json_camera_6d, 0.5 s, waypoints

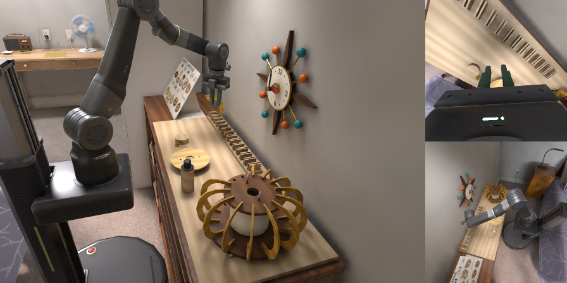R 13 -177 1203, -4 87 49, 87 27 -41, 23. Base. Camera 655, 4 -87 -49
{"arm": {"position": [0.013, -0.177, 1.203], "rotation": [0.488, -0.409, 0.771, 0.872, 0.267, -0.410], "gripper": 0.023}, "base": [0.000, 0.000, 0.000]}

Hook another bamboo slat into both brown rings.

{"arm": {"position": [0.011, -0.260, 1.354], "rotation": [0.893, -0.190, 0.408, 0.448, 0.457, -0.768], "gripper": 0.023}, "base": [0.000, 0.000, 0.000]}
